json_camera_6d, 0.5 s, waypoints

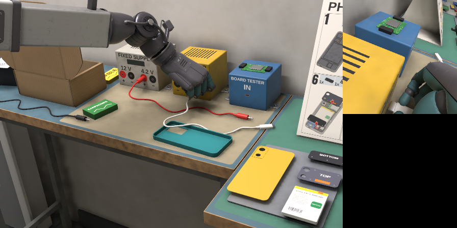R 70 -53 1130, 21 64 74, 85 26 -46, 0, tips 17 35 105, 19 59 104, 7 32 70, -8 29 64, -17 31 56. Base. Camera 505, -8 -88 -46
{"arm": {"position": [0.070, -0.053, 1.130], "rotation": [0.485, -0.722, 0.493, 0.850, 0.257, -0.460], "gripper": 0.000, "thumb": [0.017, 0.035, 0.105], "index": [0.019, 0.059, 0.104], "middle": [0.007, 0.032, 0.070], "ring": [-0.008, 0.029, 0.064], "little": [-0.017, 0.031, 0.056]}, "base": [0.000, 0.000, 0.000]}

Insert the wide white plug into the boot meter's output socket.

{"arm": {"position": [0.044, -0.042, 1.148], "rotation": [0.352, -0.770, 0.532, 0.905, 0.137, -0.402], "gripper": 0.000, "thumb": [0.017, 0.040, 0.100], "index": [0.020, 0.053, 0.101], "middle": [0.007, 0.032, 0.070], "ring": [-0.008, 0.029, 0.063], "little": [-0.017, 0.031, 0.057]}, "base": [0.000, 0.000, 0.000]}
